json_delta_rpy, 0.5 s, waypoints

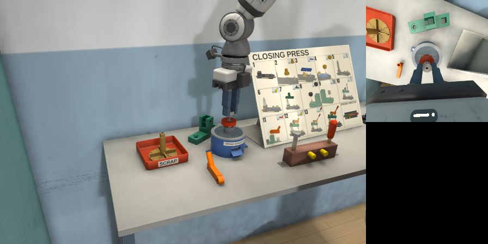R 523 13 127, 1 0 -100, -24 -97 0, 22. Camera 229 680 408, 51 -76 -40, -83 -56 0

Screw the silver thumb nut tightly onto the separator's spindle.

{"arm": {"position": {"x": 0.4, "y": 0.0, "z": -8.8}, "rotation": {"roll": 0.2, "pitch": 0.3, "yaw": -0.3}, "grip": 0.00}}
